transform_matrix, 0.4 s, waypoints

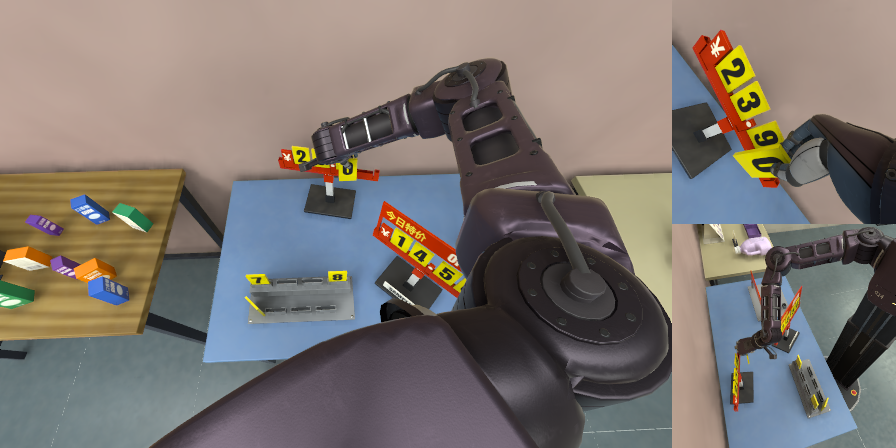R 533 -315 272, -14 -32 -94, 89 -45 1, 2, tips 13 31 104, 18 46 105, 4 45 105, -10 58 102, -24 60 92. Base. Camera 108 -35 853, 42 -24 -88, -50 -87 0
matrix: 0.425 0.894 -0.143 0.533 0.836 -0.448 -0.316 -0.315 -0.347 0.015 -0.938 0.272; gripper: 0.002; thumb: 0.013 0.031 0.104; index: 0.018 0.046 0.105; middle: 0.004 0.045 0.105; ring: -0.010 0.058 0.102; little: -0.024 0.060 0.092
base: 0.000 0.000 0.000

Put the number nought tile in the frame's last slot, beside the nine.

matrix: 0.565 0.800 -0.200 0.527 0.748 -0.599 -0.286 -0.362 -0.349 0.012 -0.937 0.276; gripper: 0.000; thumb: 0.012 0.043 0.100; index: 0.018 0.041 0.104; middle: 0.004 0.040 0.102; ring: -0.011 0.058 0.102; little: -0.023 0.061 0.092
